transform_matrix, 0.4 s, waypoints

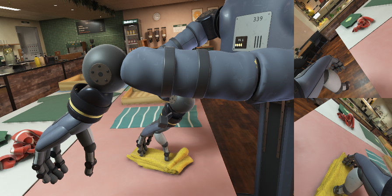R 468 -86 827, 0 0 -100, 55 -83 0, 78, tips 15 1 124, 21 93 125, 4 93 125, -12 94 122, -27 92 108. L 722 66 972, 0 -1 -100, -80 60 0, 40, tips 15 -19 124, 21 -75 126, 4 -74 125, -13 -75 122, -28 -77 109. Base. Camera 731 440 1203, -42 -86 -28, -88 47 -10
right matrix: 0.832 0.555 -0.002 0.468 0.555 -0.832 0.002 -0.086 0.000 -0.003 -1.000 0.827; gripper: 0.078; thumb: 0.015 0.001 0.124; index: 0.021 0.093 0.125; middle: 0.004 0.093 0.125; ring: -0.012 0.094 0.122; little: -0.027 0.092 0.108
left matrix: -0.597 -0.802 -0.002 0.722 -0.802 0.597 -0.010 0.066 0.009 -0.004 -1.000 0.972; gripper: 0.040; thumb: 0.015 -0.019 0.124; index: 0.021 -0.075 0.126; middle: 0.004 -0.074 0.125; ring: -0.013 -0.075 0.122; little: -0.028 -0.077 0.109
base: 0.000 0.000 0.000

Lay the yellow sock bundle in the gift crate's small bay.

right matrix: 0.833 0.553 -0.001 0.468 0.553 -0.833 0.002 -0.087 0.000 -0.002 -1.000 0.813; thumb: 0.015 0.000 0.124; middle: 0.004 0.094 0.125; ring: -0.012 0.093 0.121; little: -0.028 0.095 0.107
left matrix: -0.600 -0.800 -0.002 0.721 -0.800 0.600 -0.009 0.066 0.009 -0.004 -1.000 0.972; middle: 0.004 -0.075 0.126; ring: -0.013 -0.075 0.121
